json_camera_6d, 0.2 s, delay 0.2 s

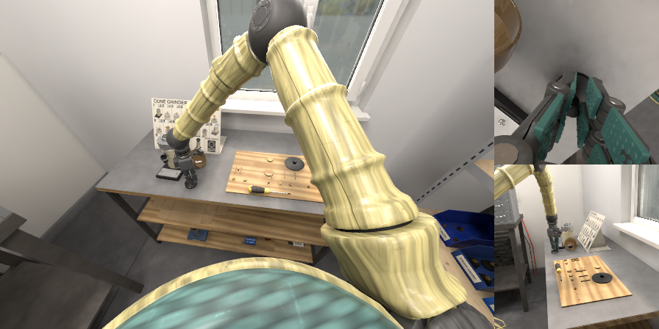R -272 61 805, -2 71 70, 34 67 -67, 13. Camera 665, 0 -71 -70
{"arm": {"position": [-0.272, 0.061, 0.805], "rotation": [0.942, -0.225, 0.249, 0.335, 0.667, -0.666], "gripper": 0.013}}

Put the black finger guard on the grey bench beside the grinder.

{"arm": {"position": [-0.272, 0.064, 0.808], "rotation": [0.942, -0.226, 0.249, 0.336, 0.667, -0.665], "gripper": 0.009}}
